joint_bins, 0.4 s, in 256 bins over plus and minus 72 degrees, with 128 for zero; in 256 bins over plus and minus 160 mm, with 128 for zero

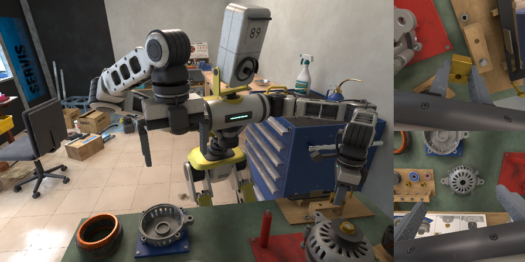R joints 144 52 -114 85 -59 113 -147, 401 -319 359, 0 0 -100, 0 100 0, 110. L joints 93 38 -86 98 -86 96 -78, 454 152 125, 0 0 -100, -67 75 0, 28. Torso joints 334. Base. Camera 786 -406 594, -86 30 -42, 34 94 -3

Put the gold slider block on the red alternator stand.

128 128 128 128 128 128 128 255 131 106 131 113 130 133 67 41 128 128 128 128
